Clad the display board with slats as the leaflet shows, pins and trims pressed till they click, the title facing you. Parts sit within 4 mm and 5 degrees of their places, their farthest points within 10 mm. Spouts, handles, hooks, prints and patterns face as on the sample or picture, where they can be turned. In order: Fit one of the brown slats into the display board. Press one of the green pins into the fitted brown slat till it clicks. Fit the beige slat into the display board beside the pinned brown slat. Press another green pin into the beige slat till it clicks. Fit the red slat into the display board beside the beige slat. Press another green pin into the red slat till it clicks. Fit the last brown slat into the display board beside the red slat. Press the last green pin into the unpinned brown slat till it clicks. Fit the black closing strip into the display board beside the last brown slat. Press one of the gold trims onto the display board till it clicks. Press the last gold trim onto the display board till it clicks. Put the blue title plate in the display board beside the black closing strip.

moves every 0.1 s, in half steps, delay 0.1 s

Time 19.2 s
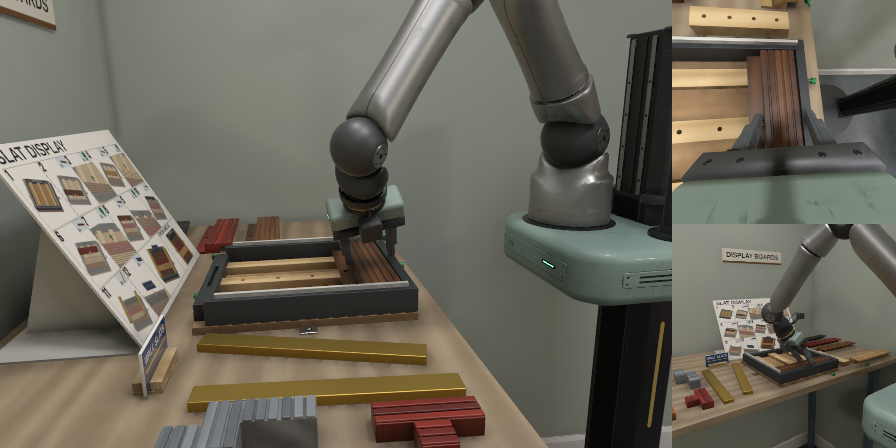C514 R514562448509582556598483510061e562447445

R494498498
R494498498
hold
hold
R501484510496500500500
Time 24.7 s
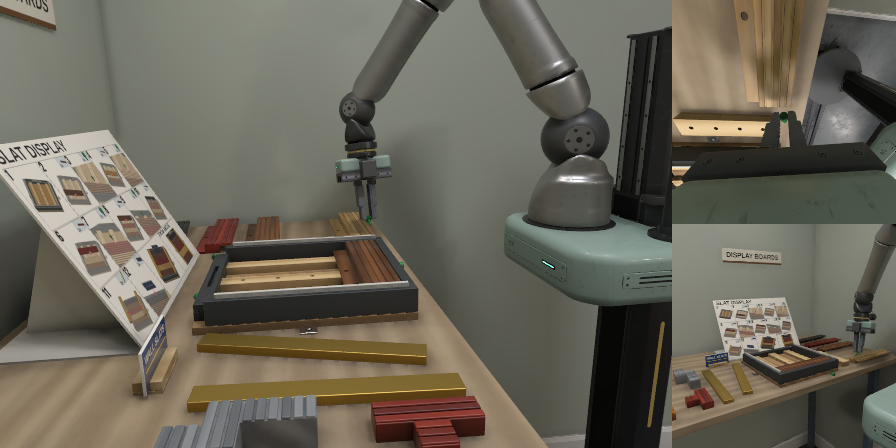C514 R516560511507599489597496526012e568434496

R463496478538504508500
R463498478538504508500
R463500478538504508500
R463500478538504510500
R463500478538504510500
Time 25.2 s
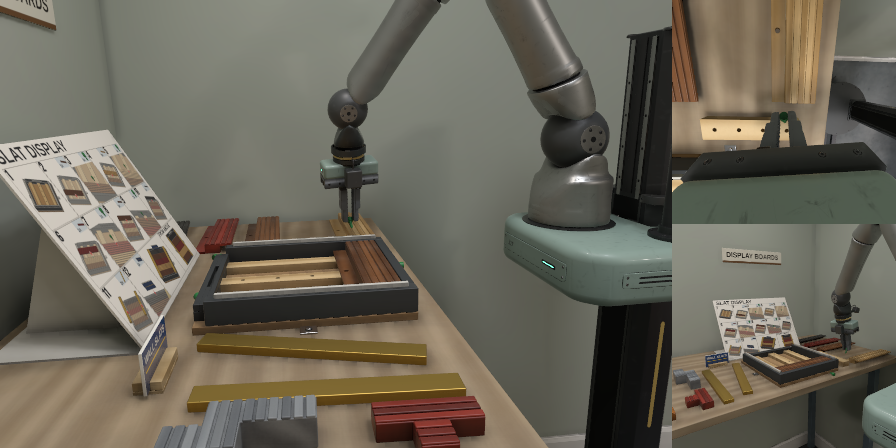C514 R506559505500597525598495521012e565435477

R463500478536504508500
R463500478536504508500
R465502480538504508500
R465502478538504510500
R465506480538504510500e483566403
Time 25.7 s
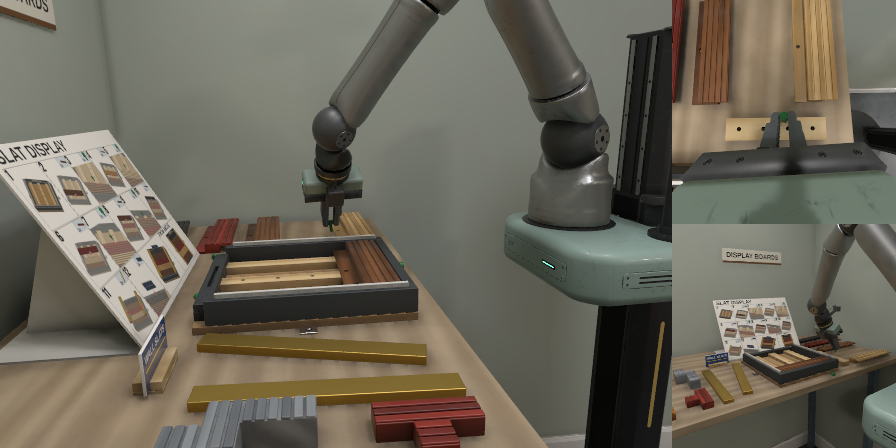C514 R496559499494582557599497516012e559445453

R467508482536504508500e483570411
R475510485528502505500
R485510489518500505500
R494506496510500503500
R498504498
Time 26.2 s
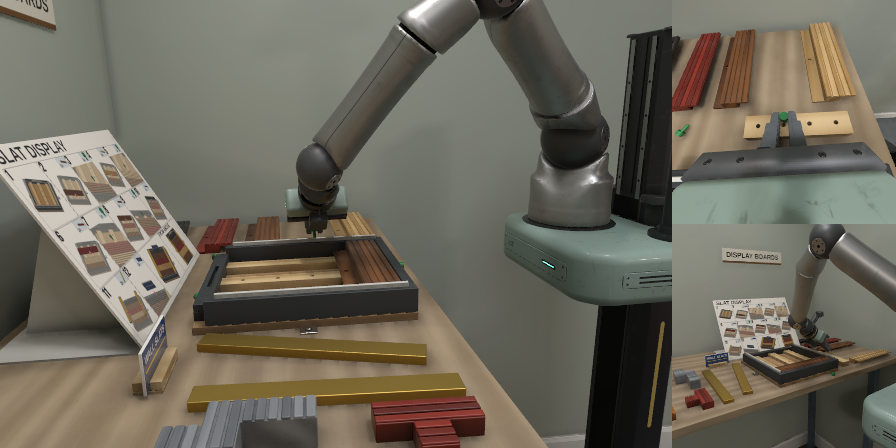C514 R488561495490563577599500513012e556460433

hold
hold
R500500500
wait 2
R500502500502500496500
R500504500506500492500
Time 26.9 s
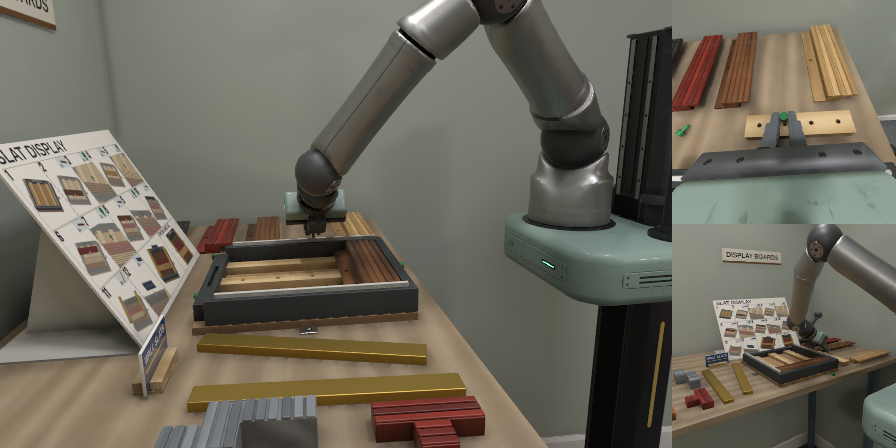C514 R488562494490561578599500513012e555462432

R500506500507500490500
R500506502507500488500
R500506502505500488500
R500508500505500490500
R502514500
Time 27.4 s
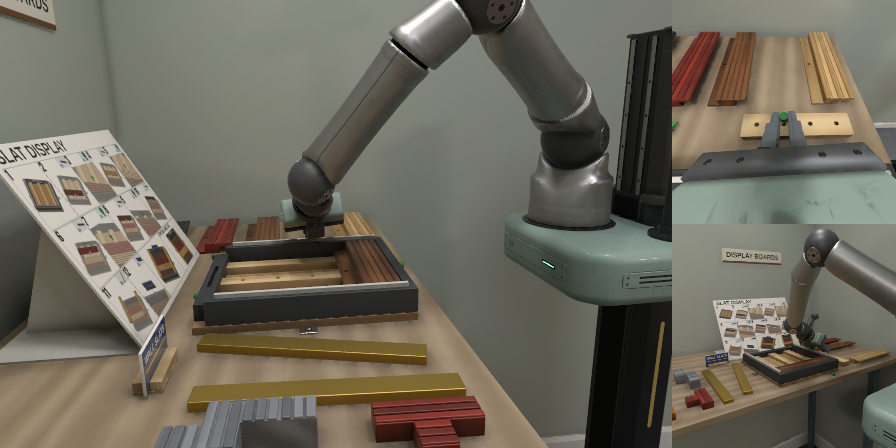C514 R487563494496558582599490513012e552465432

R500518500
R500516500
hold
hold
R500502500
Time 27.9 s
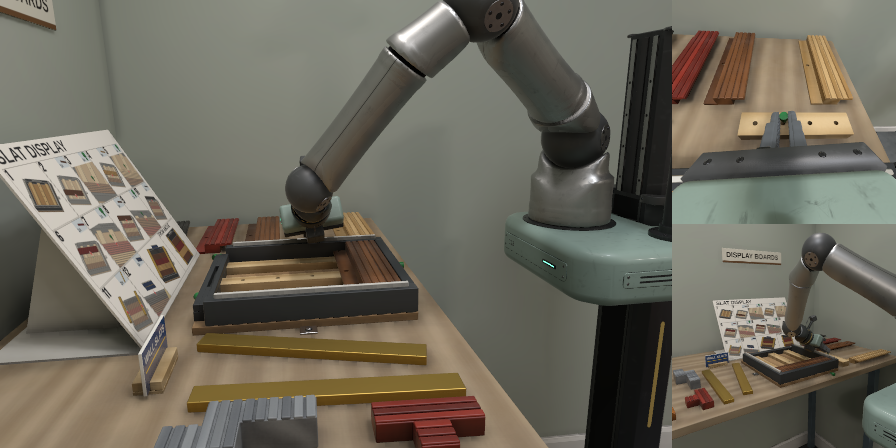C514 R488564494497555584598487512012e551467431

R500488500
R500484500
R500488502
hold
R500498500
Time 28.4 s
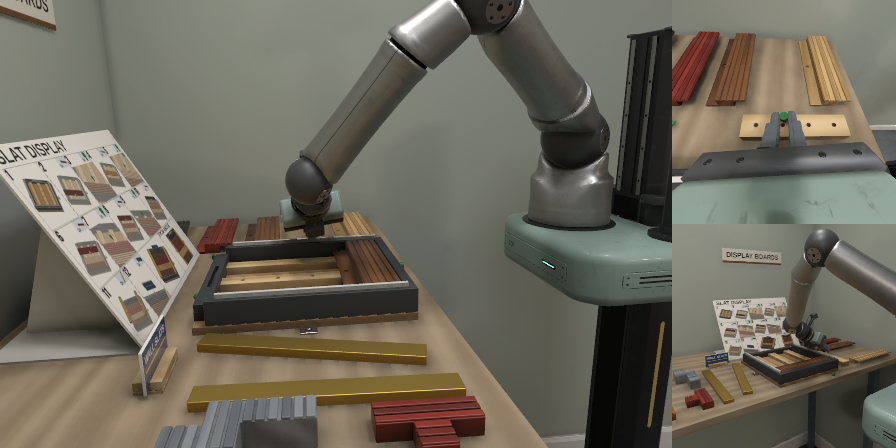C514 R488562495497557582598487512012e552465433

hold
hold
hold
R500502500498500504500
R500504500495500510500
R500504498493500512500
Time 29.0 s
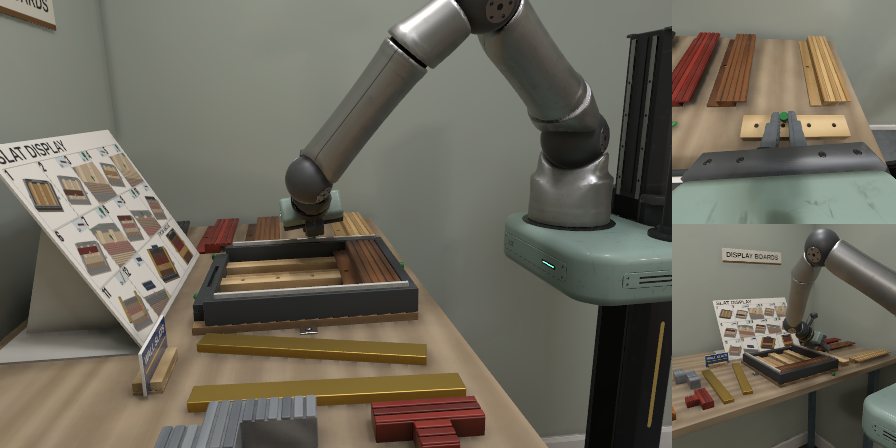C514 R488562495496557582599489512012e552464433

R500504498493500512500
R498504500495500510500
R500506500495500510500
R500510500
R500512500
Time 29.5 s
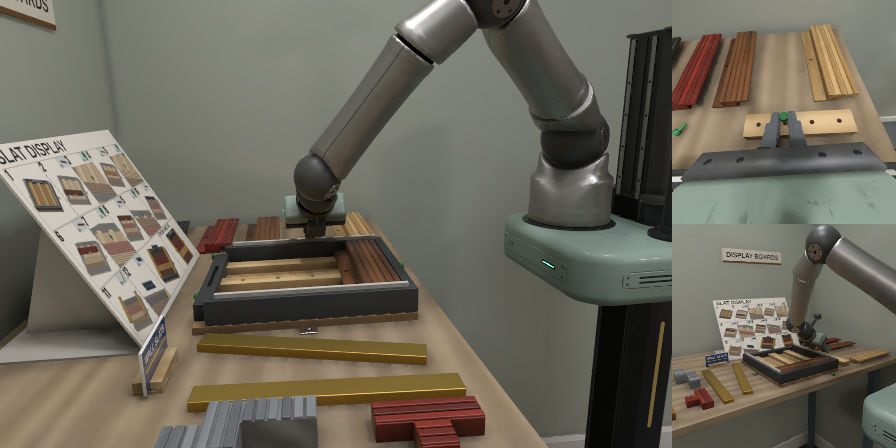C514 R487563494490561579599500512012e554463432

R500516500
R500516500
hold
hold
hold
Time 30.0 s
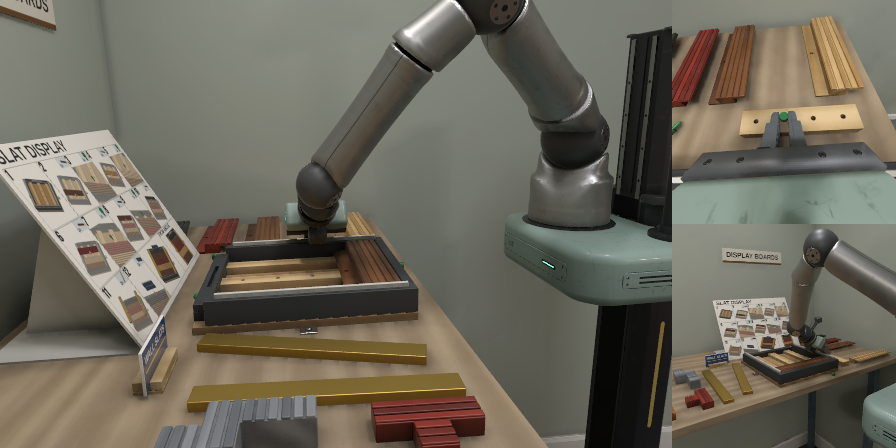C514 R487567494490561579599500513012e553465431

hold
R500500500492504500509
R500502500482508499500
R500502502474514499500
R498502500470516498509
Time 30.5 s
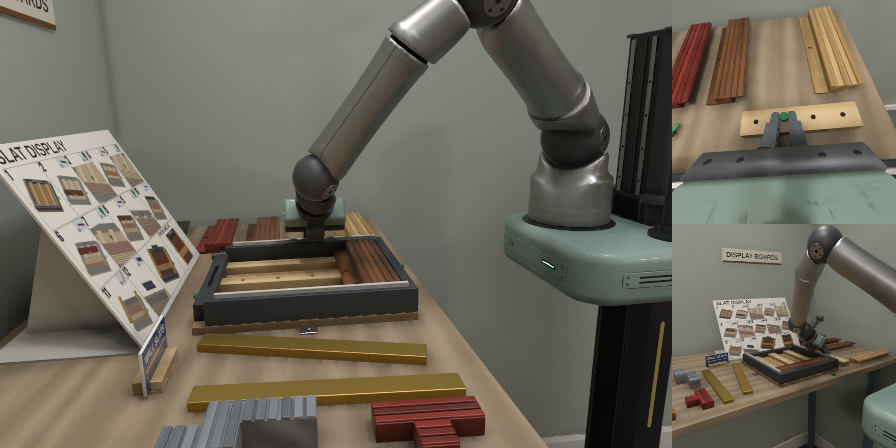C514 R487567494493568573600501508012e552462435

R500502500468516498500
R500502500466518498500
R500502500466518500500
R500502500468518502500
R500500500468518504500
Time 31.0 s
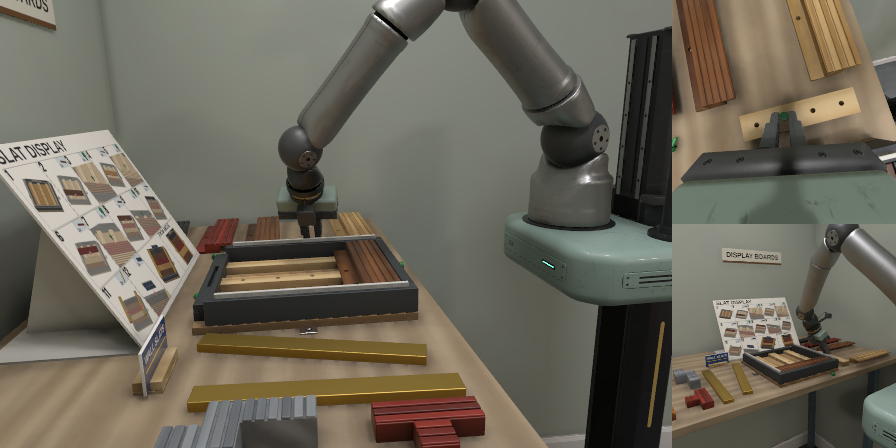C514 R487567495504587550600500491013e549454453

R500500500468518504500
R500500500468516504500
R500500500468516506500
R500500500468518508500e507484552
R500498500468518508500
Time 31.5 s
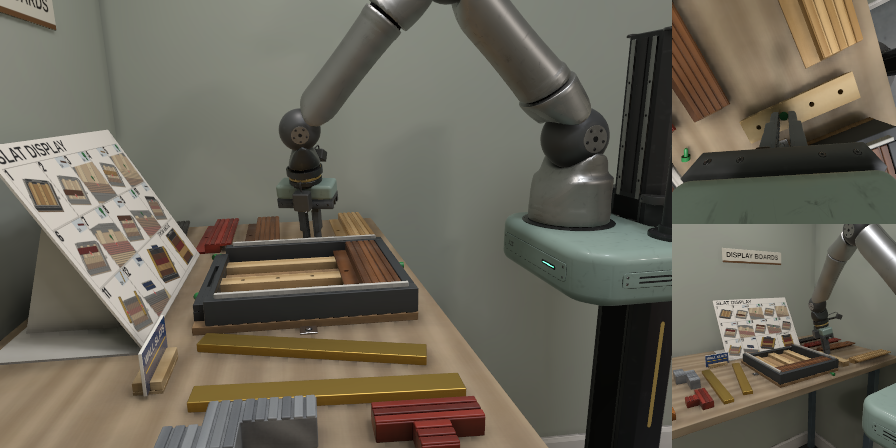C514 R487567494505598520597500475013e549448470

R500500500470518508509
R500500500471516511500
R500500500478512509500
R500500500484510507500
hold
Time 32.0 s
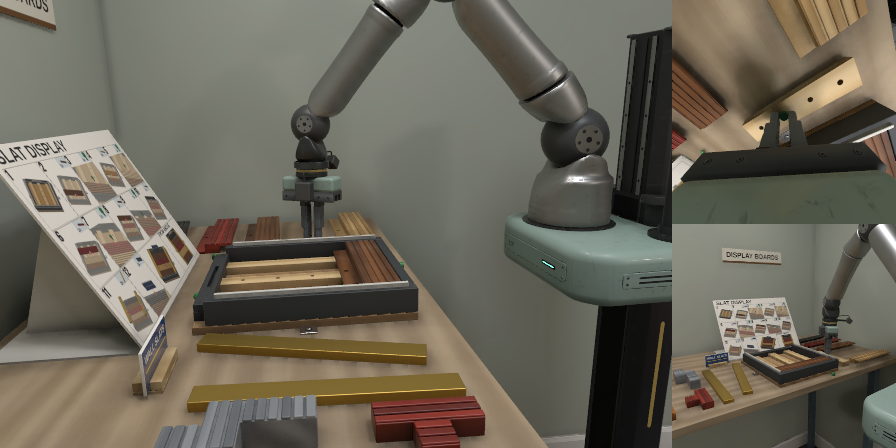C514 R487567494498600494592500461013e551445484

hold
hold
R500500500500500500490
hold
hold
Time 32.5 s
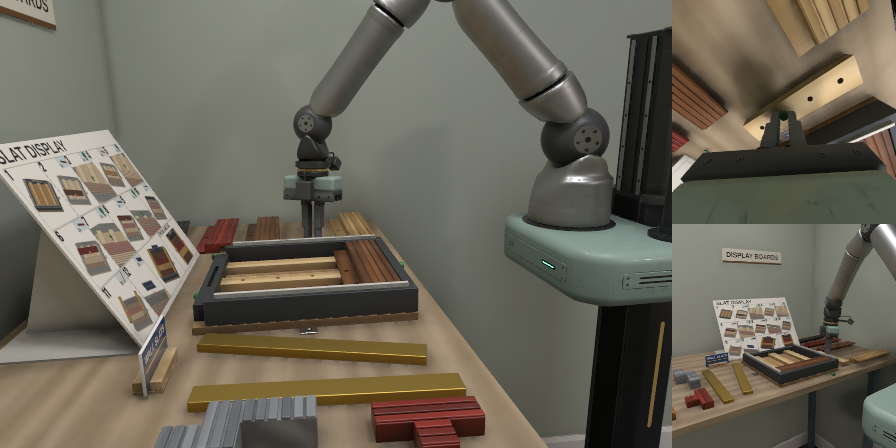C514 R487567494497600492591500459011e551444486

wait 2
R500476500500502500500
R502454498500506500500
R505444486500518498500
R507444472502528498500
R514454457502534498500
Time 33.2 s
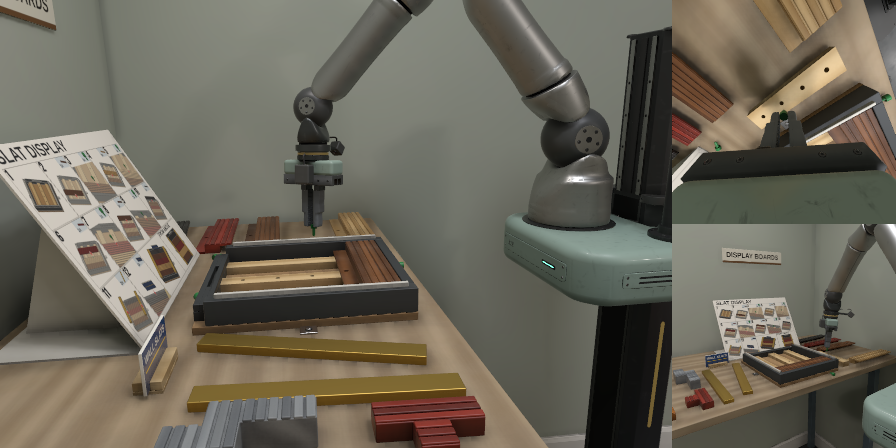C514 R488557492497600493587499451011e556440485

R519466441502536496500
R520480433502536496500
R522488431502536498500
R522492431500536498500
R520496429500536496500
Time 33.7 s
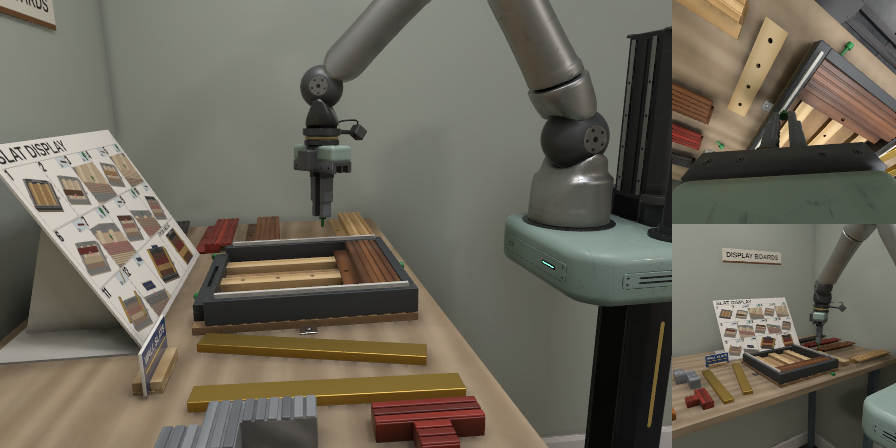C514 R493550475496600496565499424011e565435475

R522500427502536496500
R522502429502536496500
R522506431502536498500
R522512431502536498500
R519520435500536498500
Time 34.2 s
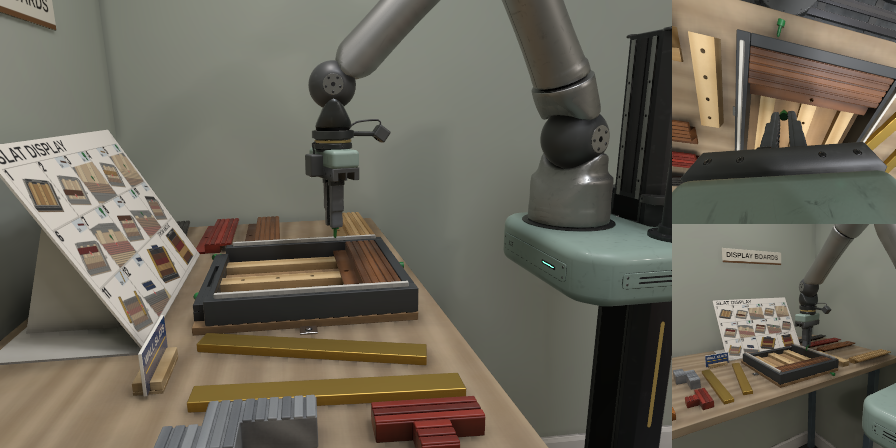C514 R499551456498600499535499406011e570435465

R517528445500534498500
R512530465502526498500e494514464
R505526482502518498500e491514472
R500518492500510500500e493508486
R500508498498504500500
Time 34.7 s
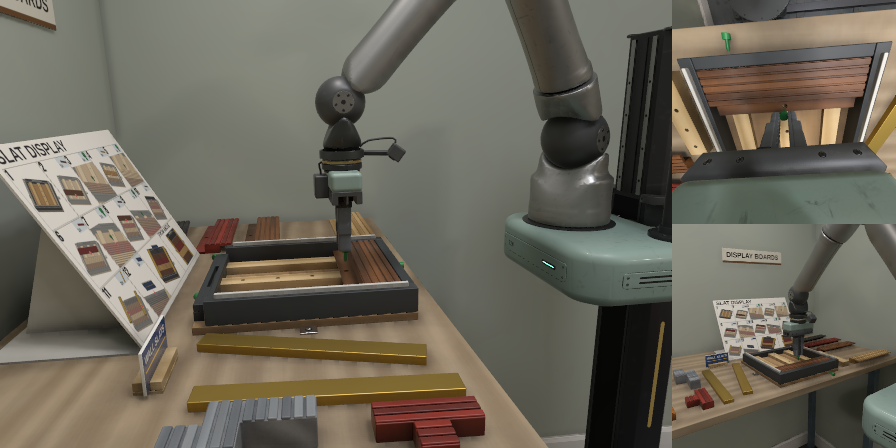C514 R503558445500600500511500401011e569438455

hold
hold
hold
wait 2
R500510498504500494500
R500518498507500490500
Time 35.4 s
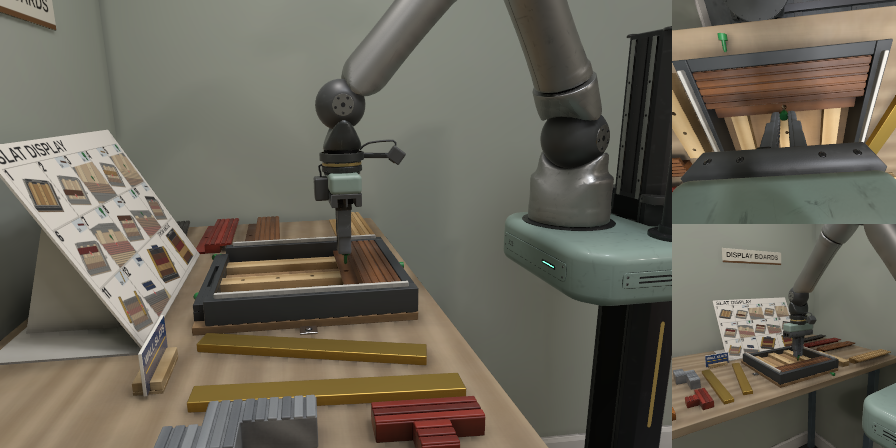C514 R503558445500600500510500401011e568438455

R498522498502500492500
R498522502
R498524502500500500500
R500526498
R500528500
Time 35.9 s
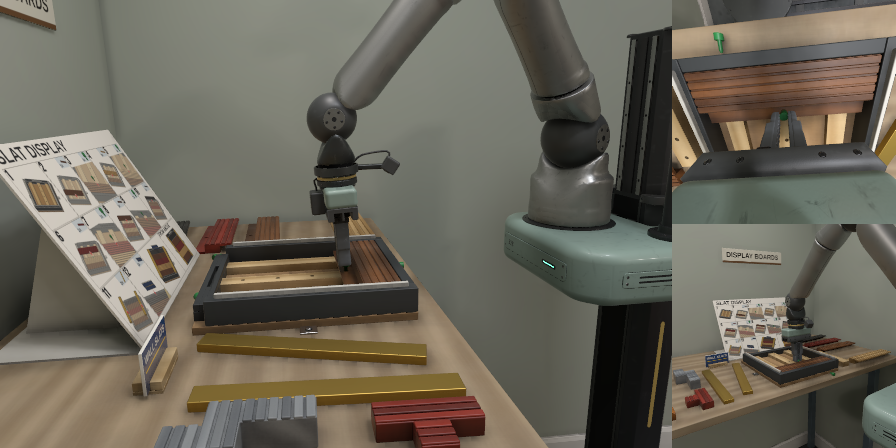C514 R503564445506600502510501401011e563442452

R500532500
hold
R500528500
hold
hold
